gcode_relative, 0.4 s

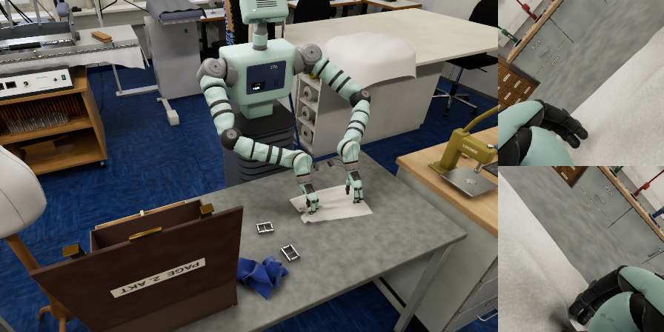R 548 -9 12, 1 0 -100, 100 -6 1, 15, tips 13 26 103, 18 54 105, 4 54 105. L 562 180 20, 1 0 -100, -100 7 -1, 45, tips 13 -11 105, 18 -68 105, 4 -68 105. Base. Camera 1308 -578 935, -74 30 -61, 38 92 -2

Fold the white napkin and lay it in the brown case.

T1 G91 G1 X0.0 Y0.0 Z0.0 A0.0 B0.0 C0.0 S17.5
T2 G91 G1 X3.7 Y-0.2 Z-0.8 A-0.3 B1.3 C0.4 S66.0
T2 M100 (thumb) -0.1 10.6 0.0
T2 M100 (index) 0.2 -9.5 0.1
T2 M100 (middle) 0.0 -9.9 0.0
